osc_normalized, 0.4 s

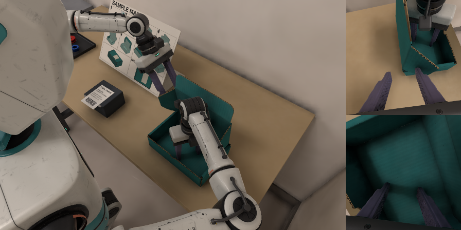R 458 -61 15, 0 0 -100, 94 -35 0, 64. L 520 116 156, 11 -51 -85, -99 -16 -3, 55. Base. Camera 144 -365 790, 39 49 -78, 78 -62 0

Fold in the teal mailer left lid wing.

[0.000, 0.000, 0.000, 0.000, 0.000, 0.000, 0.00, 0.006, -0.233, -0.014, -0.190, -0.033, 0.004, 0.57, 0.000, 0.000, 0.000]
